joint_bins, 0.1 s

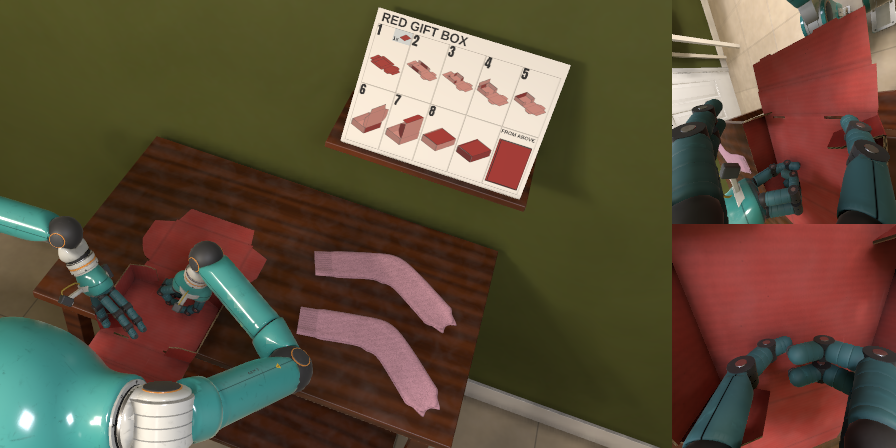R joints 70 42 -47 103 69 -87 -26, 472 -60 18, 0 27 -96, 0 96 27, 0, tips 0 0 145, 12 11 108, -12 12 108. L joints 84 62 -69 126 99 -53 -35, 332 13 96, -22 -58 -78, 26 74 -63, 126, tips 0 73 146, 12 -74 147, -12 -74 146. Torso joints 417. Base. Camera -387 -546 1455, 66 12 -74, 32 -94 13

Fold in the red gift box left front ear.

128 128 128 128 128 128 128 13 128 128 128 128 128 128 128 128 128 128 128 130 125 133 126 119 255 128 128 128 128 128 128 128 128 128 128 128 128 128
